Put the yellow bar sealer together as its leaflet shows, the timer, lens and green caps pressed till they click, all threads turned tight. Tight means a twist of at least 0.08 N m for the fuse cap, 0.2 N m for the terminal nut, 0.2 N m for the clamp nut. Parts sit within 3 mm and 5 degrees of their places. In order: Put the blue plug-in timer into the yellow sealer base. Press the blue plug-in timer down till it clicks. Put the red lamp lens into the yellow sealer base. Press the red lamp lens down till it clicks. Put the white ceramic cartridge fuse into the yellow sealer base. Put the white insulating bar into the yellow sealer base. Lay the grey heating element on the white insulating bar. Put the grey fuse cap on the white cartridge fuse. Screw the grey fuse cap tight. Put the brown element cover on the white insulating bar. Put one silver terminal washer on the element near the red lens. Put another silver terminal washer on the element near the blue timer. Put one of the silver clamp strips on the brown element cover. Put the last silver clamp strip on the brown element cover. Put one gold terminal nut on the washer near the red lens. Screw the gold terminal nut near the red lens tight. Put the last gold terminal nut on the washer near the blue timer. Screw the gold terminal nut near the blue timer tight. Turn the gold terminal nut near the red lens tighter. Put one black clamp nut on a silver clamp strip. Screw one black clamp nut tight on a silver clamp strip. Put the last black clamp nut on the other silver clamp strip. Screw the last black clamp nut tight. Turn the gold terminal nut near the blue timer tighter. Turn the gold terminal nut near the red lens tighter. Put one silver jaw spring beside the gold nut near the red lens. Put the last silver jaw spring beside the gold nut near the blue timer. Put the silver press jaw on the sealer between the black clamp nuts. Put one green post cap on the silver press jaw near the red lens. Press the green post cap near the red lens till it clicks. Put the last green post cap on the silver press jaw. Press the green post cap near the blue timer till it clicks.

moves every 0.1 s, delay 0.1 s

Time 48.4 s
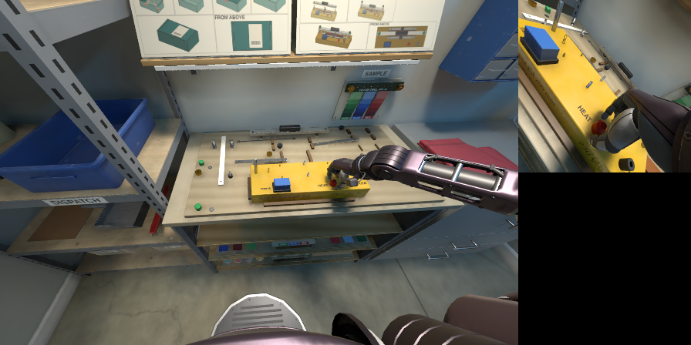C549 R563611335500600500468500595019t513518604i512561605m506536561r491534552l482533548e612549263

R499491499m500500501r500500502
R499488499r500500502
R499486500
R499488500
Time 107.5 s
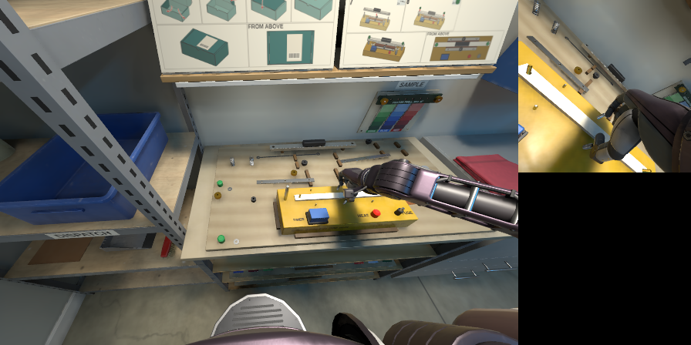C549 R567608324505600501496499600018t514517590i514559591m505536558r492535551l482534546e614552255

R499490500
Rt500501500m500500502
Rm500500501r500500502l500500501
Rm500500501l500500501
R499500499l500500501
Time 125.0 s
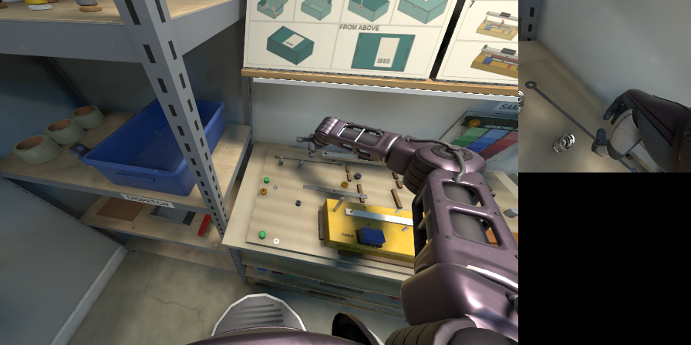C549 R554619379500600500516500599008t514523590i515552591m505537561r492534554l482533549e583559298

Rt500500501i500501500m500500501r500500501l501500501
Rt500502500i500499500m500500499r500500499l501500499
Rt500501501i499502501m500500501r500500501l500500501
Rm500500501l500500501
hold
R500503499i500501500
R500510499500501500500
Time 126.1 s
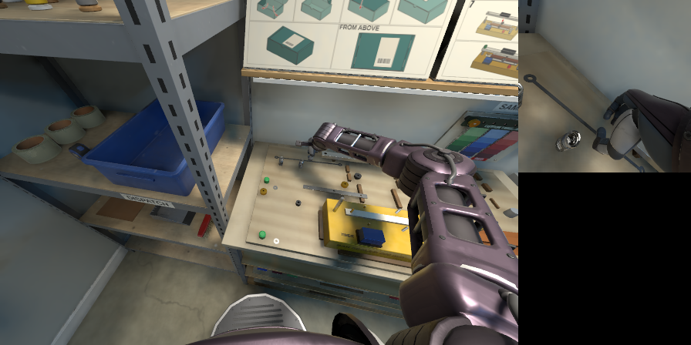C549 R555626379500600500518500598008t514525591i515554591m505536562r492534555l482533550e582563298

R499510499
R499507499
R500505499
hold
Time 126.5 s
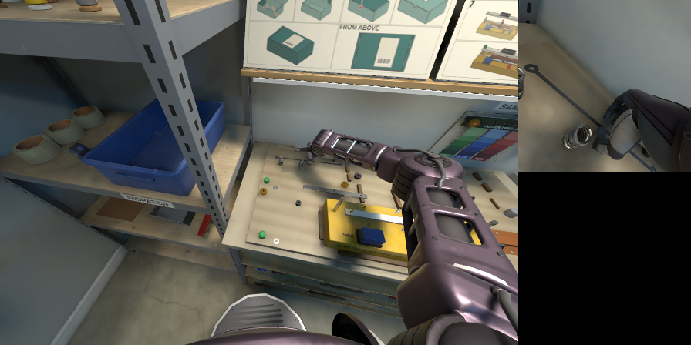C549 R554631379500600500518500598008t514525591i515554591m505536562r492534555l482533550e581565299

hold
hold
R499499499500501499500
R499500499
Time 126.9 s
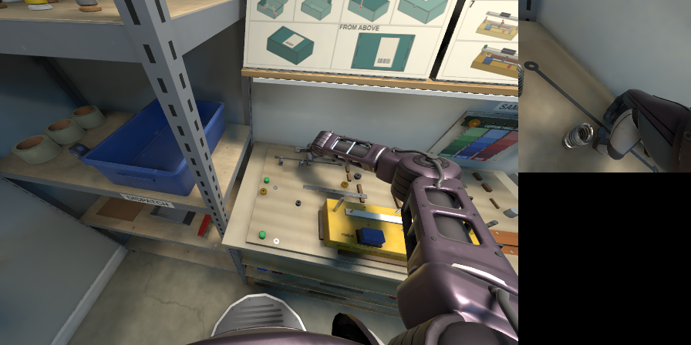C549 R555631379500600500518500598008t514525591i515554591m505536562r492534555l482533550e581565299

R498501499
R499502499501500500500
R499501499
hold
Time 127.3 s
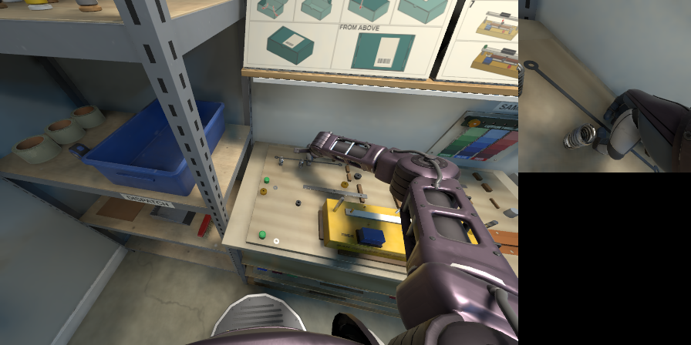C549 R555632379501600501519499598007t514525591i515554591m505536562r492534555l482533550e580566299

hold
Rt500504500i500495501
hold
hold
Rt500503500i500495500
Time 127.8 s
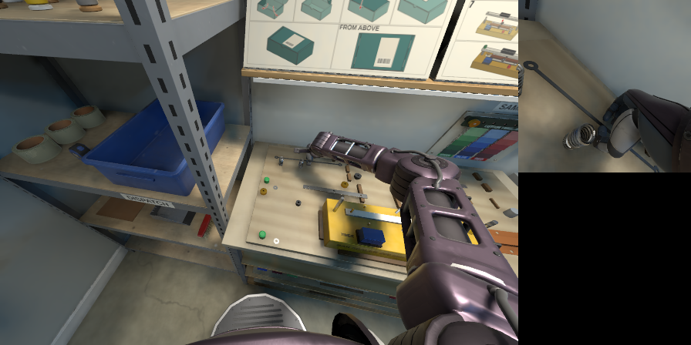C549 R555632379501600501519499598002t514529591i515550592m505536562r492534555l482533550e580566299

R499501498i501495500
Rt500502500i501495500
Rt500503500i500495500
Rt500504500i500496500
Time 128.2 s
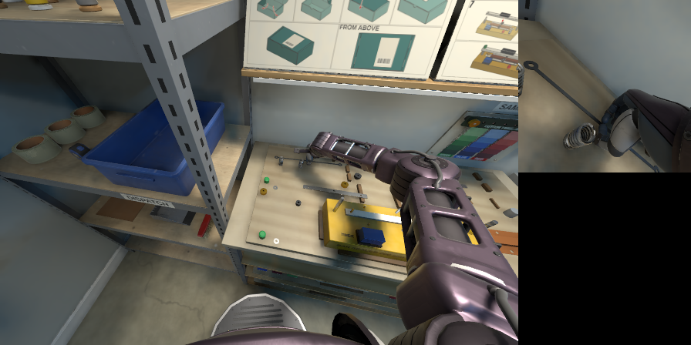C549 R555632379501600501519499598000t514531591i516545592m505536562r492534555l482533550e580566299

Rt500499500i499500500
Rt501502498i501498498m500500499r500500499l500500499
Rm500500498r500500498l500500498
Rt501503499i501497499m500500497
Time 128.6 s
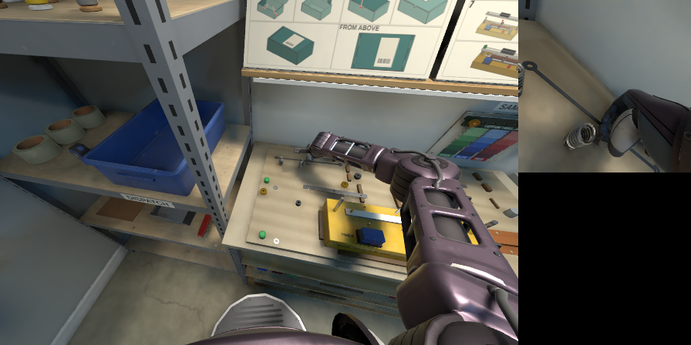C549 R555632379501600500519499598000t514531590i516545591m505536561r492534554l482533549e580566299

R499500499r500500498l501500498
Rt500503499m500500498r500500498l501501498
Ri500497499m500500498
R499500499
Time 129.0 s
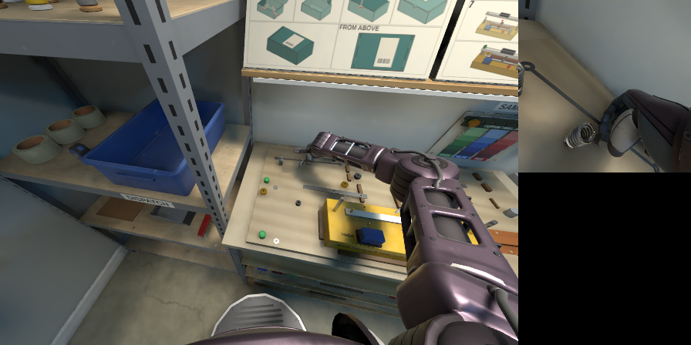C549 R555632379501600500519499598000t515531591i516544592m505537559r492534552l483533547e581566299

R499497499
R499493499r500501499l500500499
R499488499
R499483499
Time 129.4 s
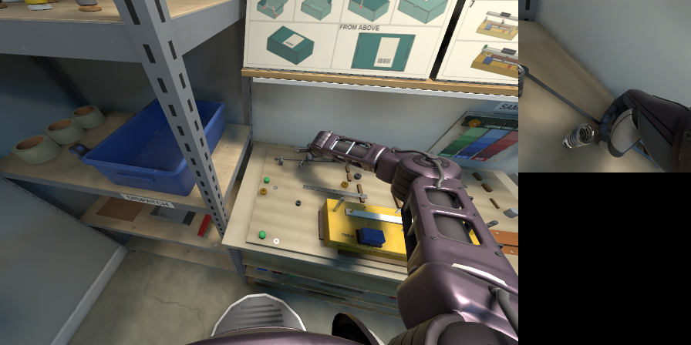C549 R554630379501600500519500598000t514531591i516544592m505536558r492534551l482534546e581565298

R497474498
R493467495500499500500
R483467488500498500500
R474474480499497500500e506485497
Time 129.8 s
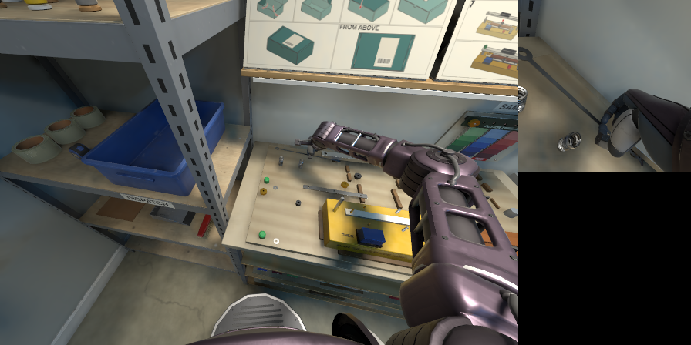C549 R552619377501600501517499598000t514531591i516544592m505536558r492534551l482534546e584560298

R463482472499496500500e503488499
R457489468499495500500e500491501
R455494466500495500500
R457494468500496500500
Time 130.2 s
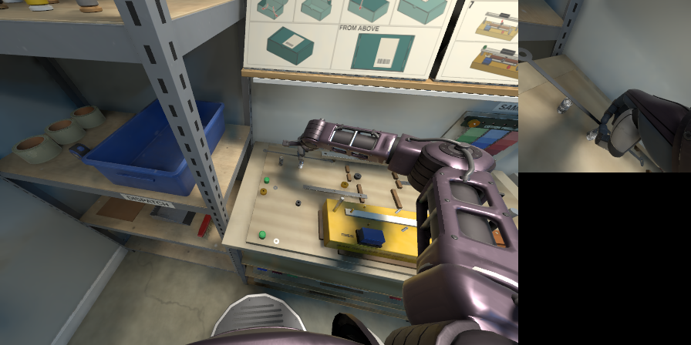C549 R537613366501600500512500599000t514531591i516544592m505536558r492534551l482534546e584556298

R463495473499496500500
R472497480499497500500
R485498489
R494499495
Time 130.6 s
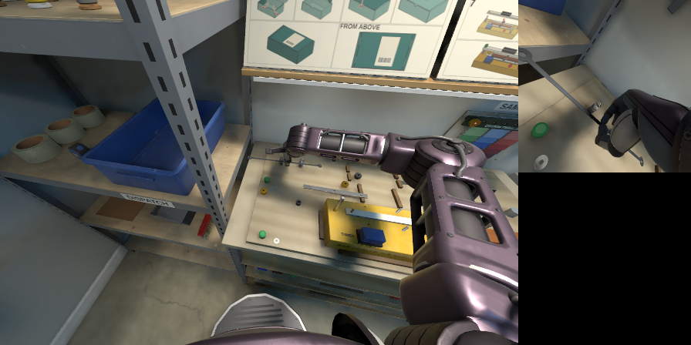C549 R525612358501600500508500600000t514531591i516544592m505536558r492534551l482534546e581556300

hold
hold
B499498499
B497491496
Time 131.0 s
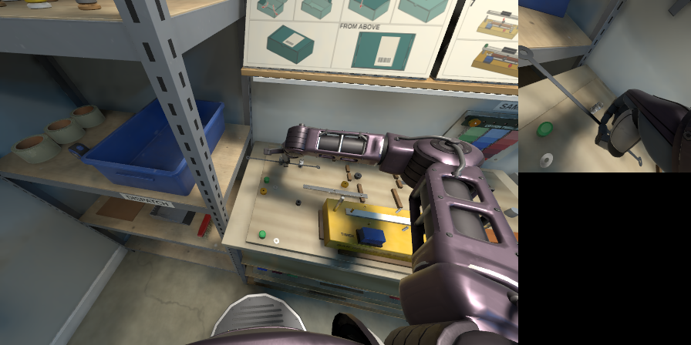C549 R525612358501600499508500600000t514531591i516544592m505536558r492534551l482534546e581556300

B494481491
B490470486
B486461482
B483453478
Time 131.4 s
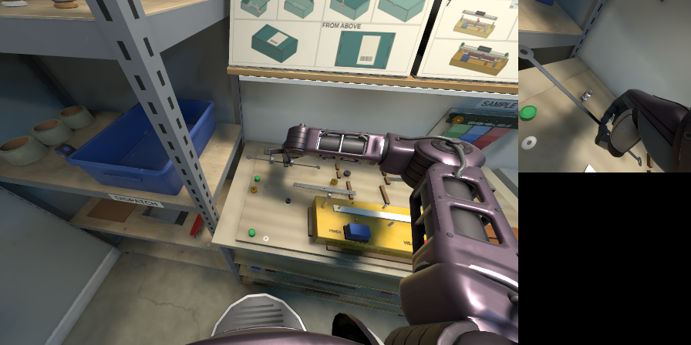C549 R526612357501600499508501600000t514531591i516544592m505536558r492534551l482534546e582556299

B480446475
B478441472
B478439471
B477437470
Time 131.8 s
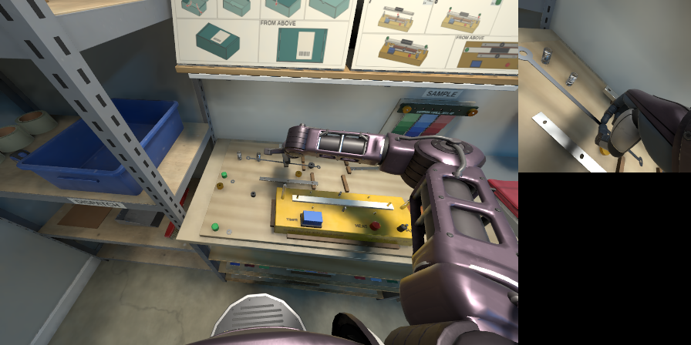C549 R525612357500600500508500600000t514531591i516544592m505536558r492534551l482534546e581556300

B477437470
B478440472
B479443473
B481449476
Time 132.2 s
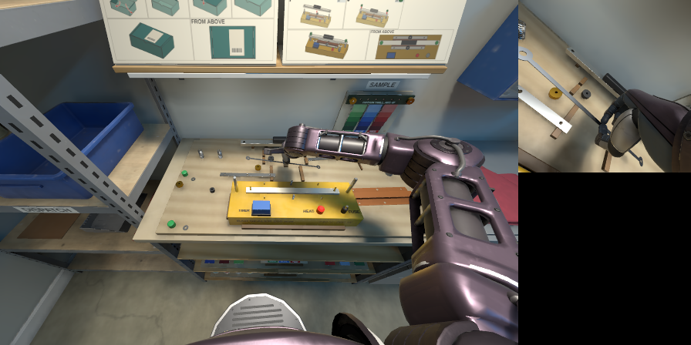C549 R525612358500600500508500600000t514531591i516544592m505536558r492534551l482534546e580556300

B484455479
B487463483
B491473487
B494484492
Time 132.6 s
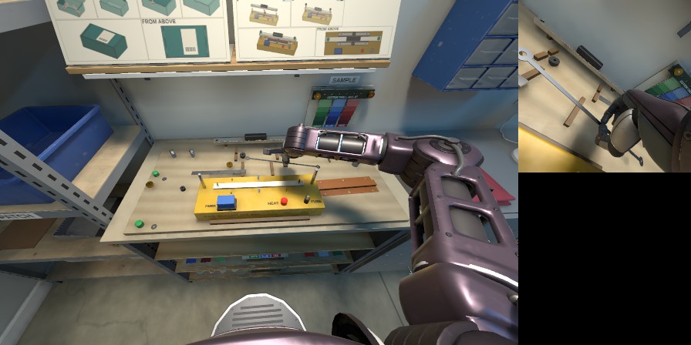C549 R524612358500600500508500600000t514531591i516544592m505536558r492534551l482534546e580556300

hold
hold
hold
hold
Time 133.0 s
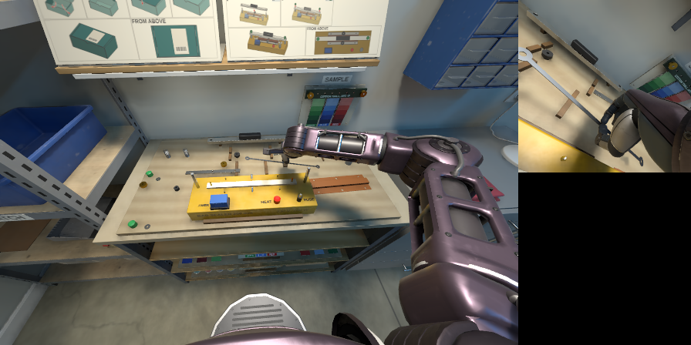C549 R525612358501600500508500600000t514531591i516544592m505536558r492534551l482534546e581556300

hold
hold
hold
hold
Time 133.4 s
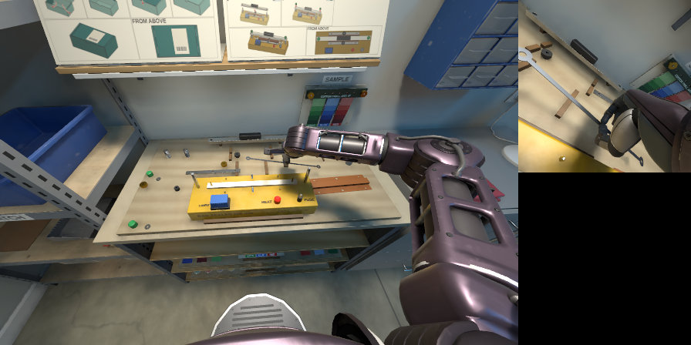C549 R525612358500600499508500600000t514531591i516544592m505536558r492534551l482534546e581556300

R493494494
R487487489500499500500e496488503
R477479482500497500500
R471473477500497500500
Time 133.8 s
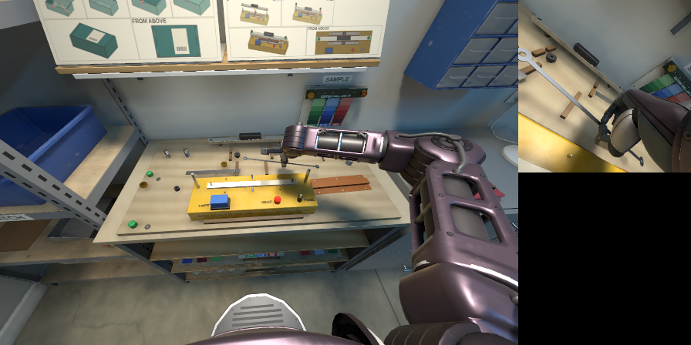C549 R521608354500600500506500600000t514531591i516544592m505536558r492534551l482534546e580553301

R466471473500496500500e481452507
R465472472500496500500e474437506
R464478471500496499500e468438504
R462488469500496500500e466464505
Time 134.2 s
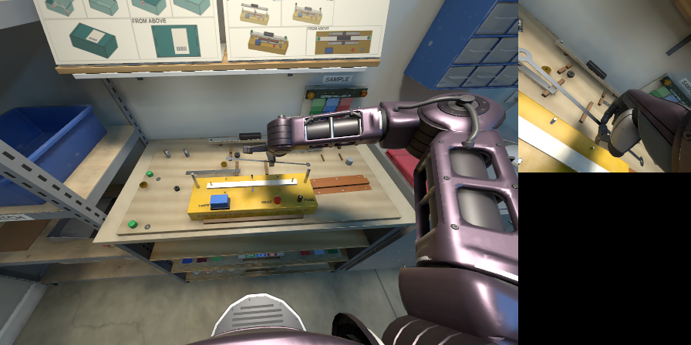C549 R507598344500600500501500600000t514531591i516544592m505536558r492534551l482534546e570533303

R468503474500497500500e470482506
R475516480499498500500e472493507
R484523487499498500500e478503507
R490522492e487508506
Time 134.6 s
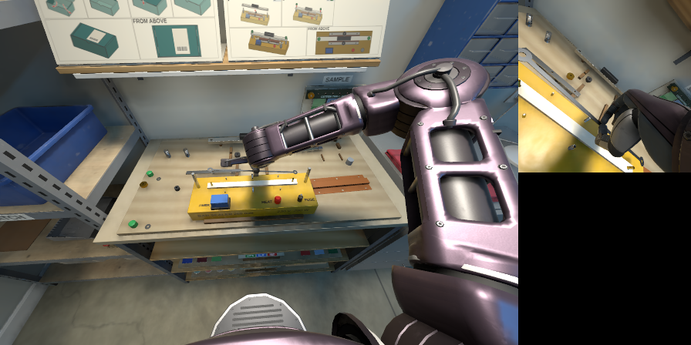C549 R497602336501600500498500600000t514531591i516544592m505536558r492534551l482534546e559529306

R495514496
hold
R499500499
hold
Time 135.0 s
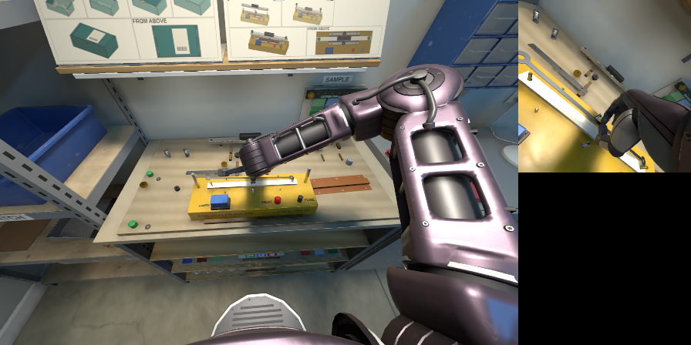C549 R496606335500600500497500600000t514531591i516544592m505536558r492534551l482534546e558531307

hold
hold
R499500499501500500500
hold
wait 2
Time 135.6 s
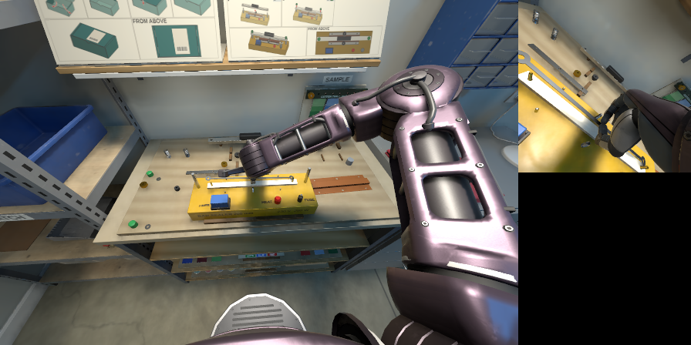C549 R496606335500600500497500600000t514531591i516544592m505536558r492534551l482534546e558531307

R499496499
R499493499
R499491499
R499492499
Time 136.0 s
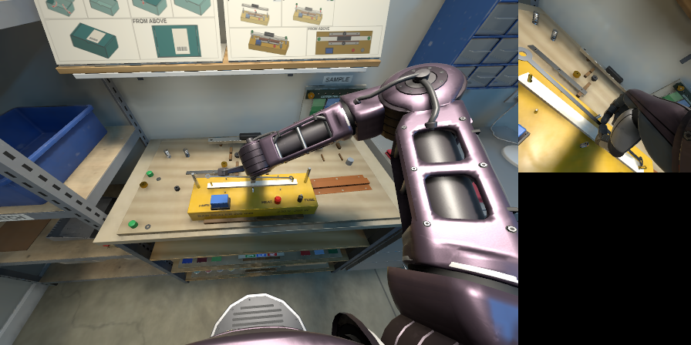C549 R496604335500600500497500600000t514531591i516544592m505536558r492534551l482534546e558530307

hold
R499498499500500500500
hold
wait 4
R497499502
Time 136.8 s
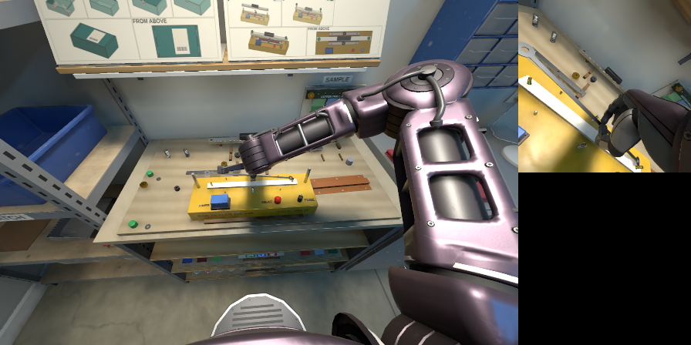C549 R496603335500600500497500600000t514531591i516544592m505536558r492534551l482534546e558530306

R494499504
R491500503
R490502500
R491502499
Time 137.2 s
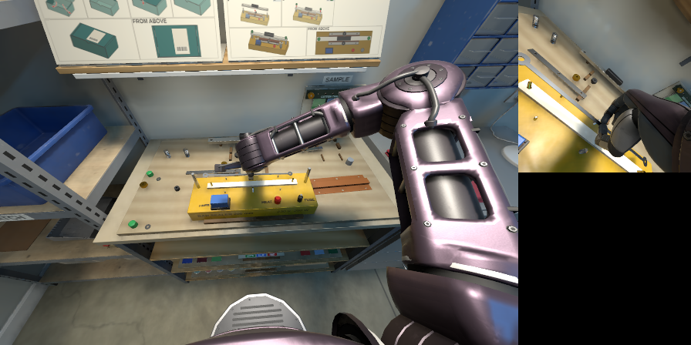C549 R494603336500600500497500600000t514531591i516544592m505536558r492534551l482534546e556530307

R492502498
R495501498
hold
hold
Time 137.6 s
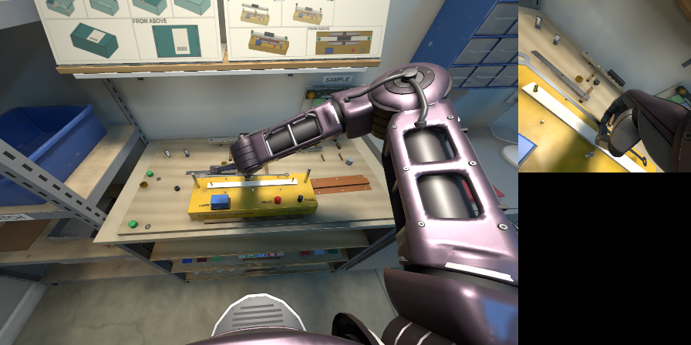C549 R492604336500600500497500600000t514531591i516544592m505536558r492534551l482534546e554531308

hold
hold
hold
hold
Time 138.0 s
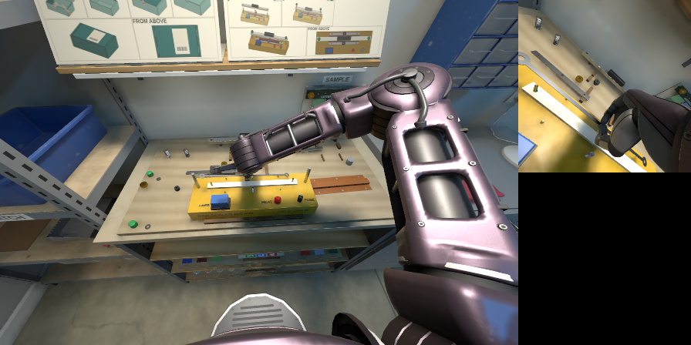C549 R492604336500600500497500600000t514531591i516544592m505536558r492534551l482534546e554531308

R499500499500501499500
R500500499500501498500
R500500499500501497500
R500500499501501496500
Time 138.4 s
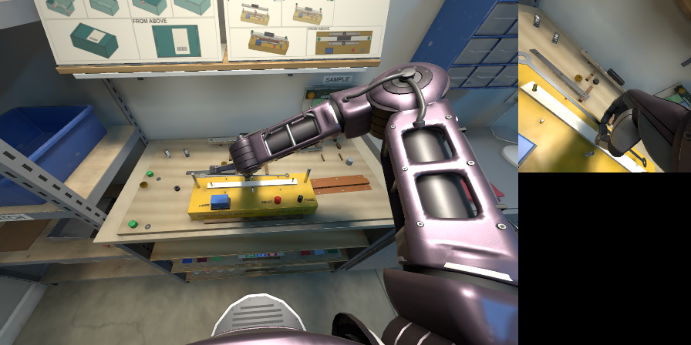C549 R492604336502600500498500600000t514531591i516544592m505536558r492534551l482534546e553531308

R500500499501501496500e490493499
R500501499501502496500
R500500499500502497500e489490498
R501500499500501497500e489490498
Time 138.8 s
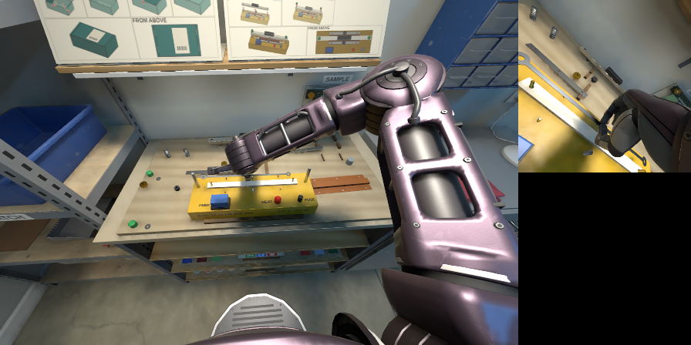C549 R493604336507600501500499600000t514531591i516544592m505536558r492534551l482534546e550528308

R501500500500501497500
R500501499501501496500
R500501499501502496500
R500500499
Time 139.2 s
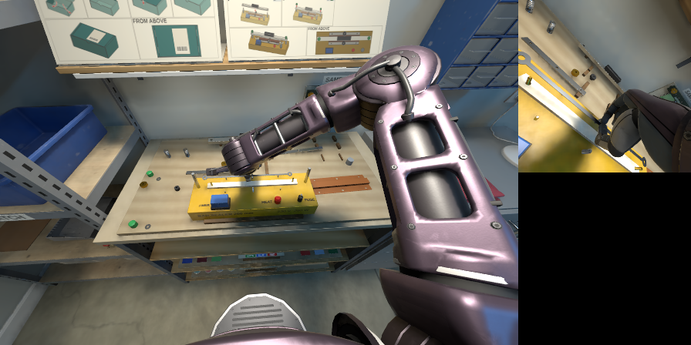C549 R494605336512599501502499600000t514531591i516544592m505536558r492534551l482534546e546526307

R501500499500501497500
R501500499500501496500
R501501499500502496500
R500500500501502497500
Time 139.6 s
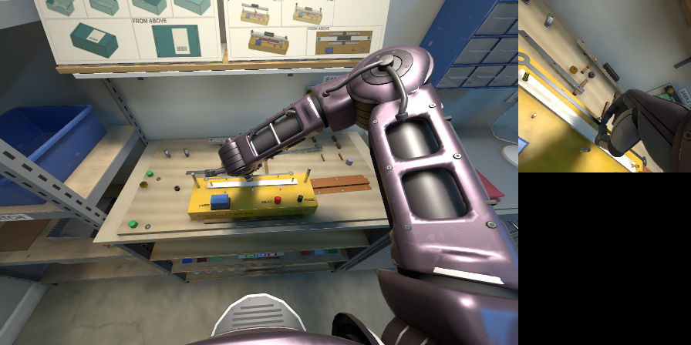C549 R494605336516599501504499600000t514531591i516544592m505536558r492534551l482534546e544526308

R500500499501501497500
R500500499501501496500
R501501499500501496500e491496499
R501501499500502497500e491494498
